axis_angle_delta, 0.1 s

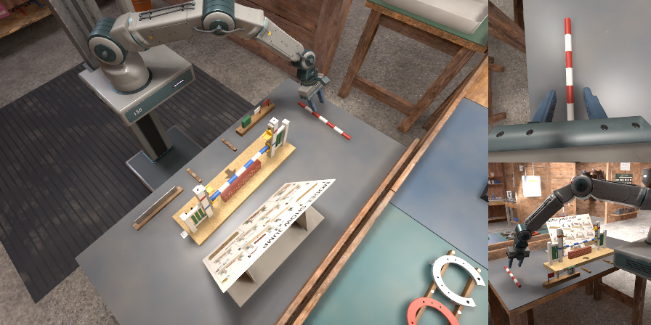R 624 504 848, 43 14 -89, -2 -99 -16, 44. Base. Camera 933 -243 1686, -36 34 -87, 73 69 -3

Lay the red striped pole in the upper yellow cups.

position: -0.8 0.9 -1.7; rotation: 0.10 0.83 -0.55 3.7
base: 0.0 0.0 0.0
